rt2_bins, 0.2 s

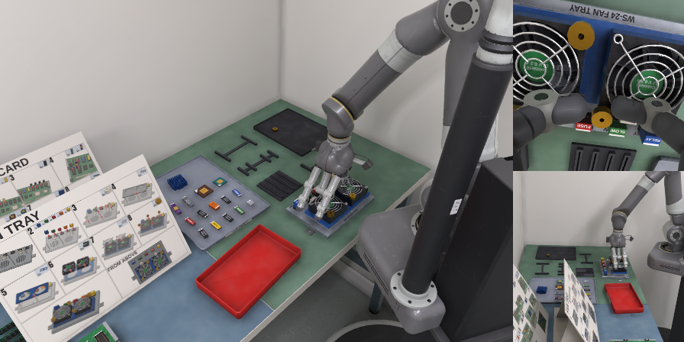R 360 137 71, 0 0 -100, -58 82 0, 19, tips 0 -22 157, 30 125 157, 0 21 160, -30 124 157. Base. Camera -461 576 885, 75 -19 -63, -27 -96 -3

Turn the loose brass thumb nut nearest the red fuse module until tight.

0 141 132 128 128 128 128 218 128 126 129 128 128 128 128 128 128 128 128 128 128 128 128
